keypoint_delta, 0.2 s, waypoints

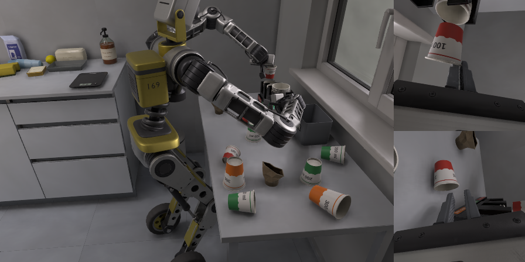R 280 606 1182, -43 50 75, -8 -85 52, 20. L 329 479 1436, 33 52 79, -93 1 38, 5. Base. Camera 1431, -2 51 86, 100 4 0

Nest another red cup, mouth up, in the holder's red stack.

R500502501500500499500500499 L504517502506495502497495505 B500500500
